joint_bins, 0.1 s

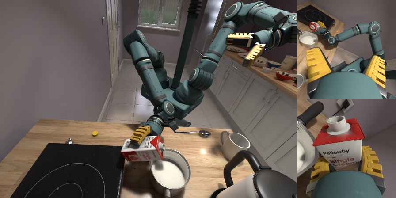R joints -26 65 23 95 29 -66 67, 614 254 129, 95 29 -14, 25 -39 89, 52. L joints 34 -38 -14 121 41 88 103, 239 315 409, 61 -65 -45, -56 -76 33, 87. Torso joints 102. Camera 807 422 511, -63 -52 -58, -69 72 10

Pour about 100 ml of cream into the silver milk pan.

127 128 126 128 128 127 124 126 128 128 128 128 128 128 128 254 128
